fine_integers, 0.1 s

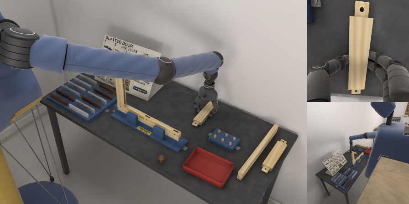R 888 -621 6, -1 -1 -100, -4 100 -1, 42, tips 0 -31 176, 15 34 178, -15 34 178. Base. Camera -500 -1289 1331, 61 46 -64, 61 -79 0
88765,-62129,575,553,-31343,174,4239,0,-3111,17582,1517,3381,17783,-1517,3374,17793,0,0,0

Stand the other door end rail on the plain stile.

88764,-62125,1337,552,-31334,180,2739,0,-653,16733,1517,1294,17188,-1517,1195,17197,-4,-3,0
